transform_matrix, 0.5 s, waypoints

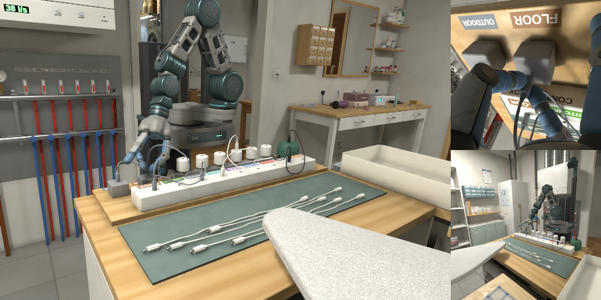R 327 -257 865, 28 -34 -90, 78 63 0, 6, tips 0 -12 156, 101 0 155, 0 14 156, -108 0 151. Base. Camera 1179 -541 1180, -80 53 -28, 54 84 4
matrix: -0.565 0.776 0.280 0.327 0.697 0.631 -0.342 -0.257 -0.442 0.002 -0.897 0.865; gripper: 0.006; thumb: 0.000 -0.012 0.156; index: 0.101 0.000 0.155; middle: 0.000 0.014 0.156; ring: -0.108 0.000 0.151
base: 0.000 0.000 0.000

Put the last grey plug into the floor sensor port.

matrix: -0.565 0.777 0.278 0.327 0.698 0.630 -0.340 -0.257 -0.440 0.002 -0.898 0.852; gripper: 0.000; thumb: 0.000 0.011 0.142; index: 0.098 0.000 0.155; middle: 0.000 -0.020 0.132; ring: -0.110 0.000 0.150
